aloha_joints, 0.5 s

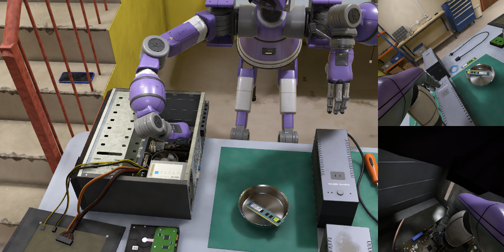R joints 135 43 -117 59 137 -100 -104, 512 -299 37, -24 -14 -96, -50 87 0, 0, tips 15 39 124, 17 56 126, 6 44 68, -10 41 61. L joints 149 48 -74 103 81 -97 53, 551 176 309, 0 0 -100, -100 0 0, 96, tips 15 12 123, 21 -106 124, 4 -106 125, -13 -107 122. Torso joints 241. Camera 1593 -17 1194, -70 -15 -70, -15 99 -7
[2.608, 0.829, -1.286, 1.796, 1.418, -1.697, 0.933, 1.00, 0.015, 0.012, 0.123, 0.021, -0.106, 0.124, 0.004, -0.106, 0.125, -0.013, -0.107, 0.122, 2.357, 0.753, -2.035, 1.028, 2.392, -1.752, -1.808, 0.00, 0.015, 0.039, 0.124, 0.017, 0.056, 0.126, 0.006, 0.044, 0.068, -0.010, 0.041, 0.061, 0.241]

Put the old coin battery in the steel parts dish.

[2.609, 0.829, -1.286, 1.795, 1.418, -1.697, 0.933, 1.00, 0.015, 0.012, 0.123, 0.021, -0.106, 0.124, 0.004, -0.106, 0.125, -0.013, -0.107, 0.122, 2.382, 0.761, -2.027, 1.040, 2.395, -1.773, -1.790, 0.00, 0.015, 0.042, 0.123, 0.017, 0.052, 0.124, 0.006, 0.044, 0.069, -0.010, 0.041, 0.061, 0.241]
